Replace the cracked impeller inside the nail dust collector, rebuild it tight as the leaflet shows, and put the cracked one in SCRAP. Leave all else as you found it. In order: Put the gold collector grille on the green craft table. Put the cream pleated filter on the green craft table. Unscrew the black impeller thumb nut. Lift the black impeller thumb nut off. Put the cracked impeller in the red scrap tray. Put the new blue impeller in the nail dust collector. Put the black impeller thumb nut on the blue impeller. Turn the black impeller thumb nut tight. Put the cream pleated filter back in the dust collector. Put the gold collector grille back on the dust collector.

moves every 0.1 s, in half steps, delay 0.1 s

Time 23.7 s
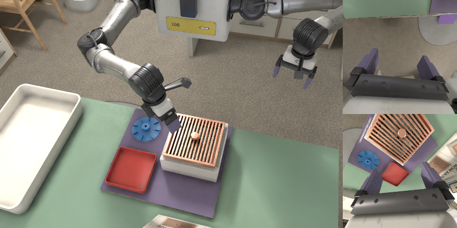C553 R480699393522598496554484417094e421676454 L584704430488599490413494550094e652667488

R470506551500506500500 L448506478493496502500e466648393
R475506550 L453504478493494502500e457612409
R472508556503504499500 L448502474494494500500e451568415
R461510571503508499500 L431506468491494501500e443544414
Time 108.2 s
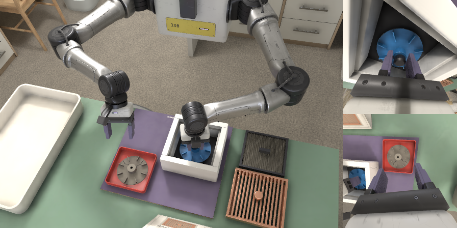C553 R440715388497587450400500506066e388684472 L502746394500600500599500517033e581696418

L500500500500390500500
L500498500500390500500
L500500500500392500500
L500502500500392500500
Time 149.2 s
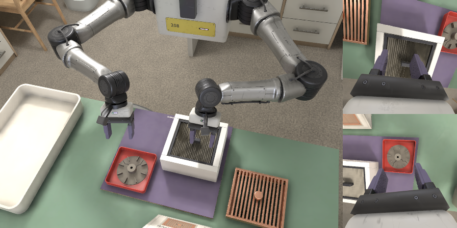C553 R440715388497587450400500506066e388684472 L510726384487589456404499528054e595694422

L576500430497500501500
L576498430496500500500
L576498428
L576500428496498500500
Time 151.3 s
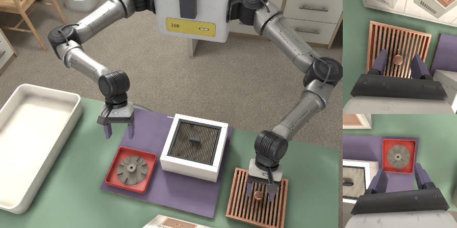C553 R440716388497587450400500506066e388684472 L551743345486586452404500527058e611701430

L500538500
L500532500
L500520500
hold
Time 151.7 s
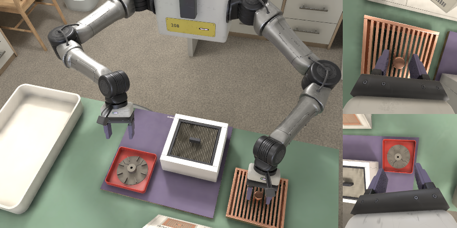C553 R440716388497587450400500506066e388684472 L551751345486587452404500527050e610704430

hold
L500500500500500500460
L500500500500500500460
L500500500500500500460
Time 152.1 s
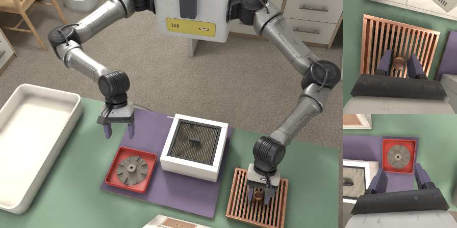C553 R440715388497587450400500506066e388684472 L551751345486587452404500527037e610704430

hold
hold
hold
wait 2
L500478500
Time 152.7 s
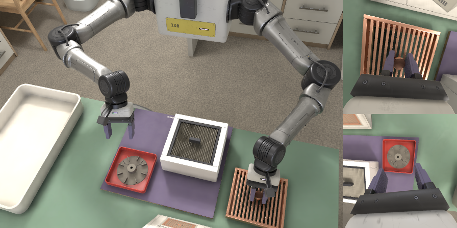C553 R440716388497587450400500506066e388684472 L551751345486587452404500527027e610704430

L500454500
L501426498
L501408498
L497398501
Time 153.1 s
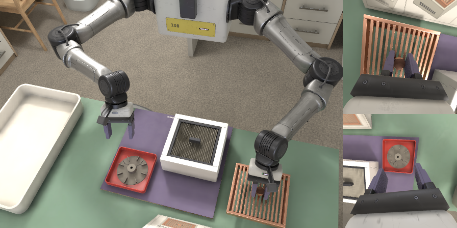C553 R440716388497587450400500506066e388684472 L551740345486586452404500527027e611701430

L492402510
L478416530e506458500
L462432550e503468499
L447460566e502486501
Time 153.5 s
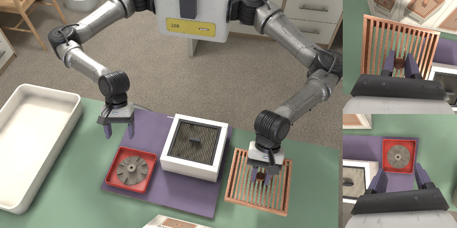C553 R440716388497587450400500506066e388684472 L548720350486586452404500527027e611692429

L439484575e500496500
L438498579e498498499
L438502579e491502495
L436502579e481500488
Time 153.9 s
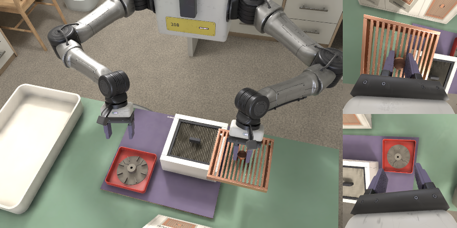C553 R440715388497587450400500506066e388683472 L535716366486586451404500527027e611690429

L436504579e477504487
L441506576e473500486
L447516566
L470524540500498500500
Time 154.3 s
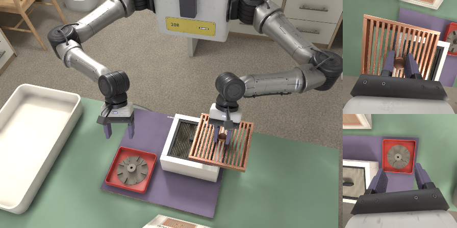C553 R440716388497587450400500506066e388683472 L522717383486586451404500527027e607690427

L489526513
L500518500
L501506498
hold
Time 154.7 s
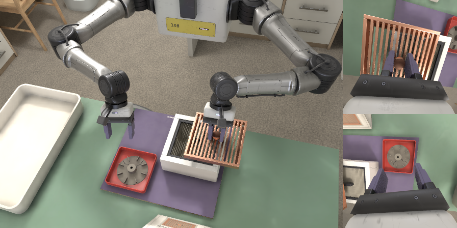C553 R440715388497587450400500506066e388684472 L520721386487586451403500526027e605692426

L500500500
hold
hold
L500500500
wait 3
L478500507
L455502513
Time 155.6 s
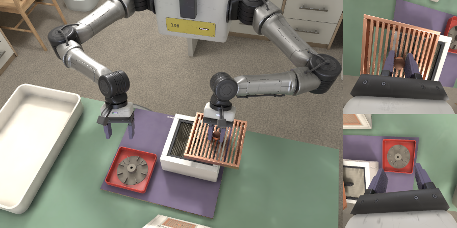C553 R440716388497587450400500506066e388684472 L520722386487586451403500526027e605692426

L431502519
L421506522
L440518518
L466530511
